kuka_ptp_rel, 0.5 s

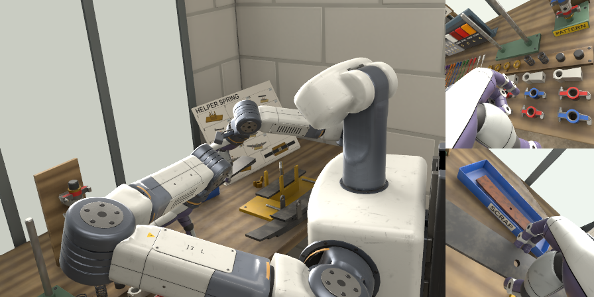R joints 52 79 -38 118 62 -82 50, 506 -413 969, 1 -1 -100, 96 -29 1, 44, tips 14 19 124, 24 77 125, 6 77 125, -10 43 56, -22 42 51. L joints 111 17 -93 118 76 -99 113, 452 -2 1001, -1 0 -100, -97 -25 1, 52, tips 15 -1 124, 15 -92 125, 6 -43 74, -10 -40 66, -21 -39 60. Torso joints 608. Base. Camera -39 787 1598, 37 -85 -38, -93 -37 -9

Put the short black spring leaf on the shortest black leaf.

R: PTP_REL {A1 -5.58, A2 22.28, A3 -5.44, A4 -2.07, A5 13.97, A6 22.16, A7 -8.78}
R: GRIP(28.8)
L: GRIP(51.8)
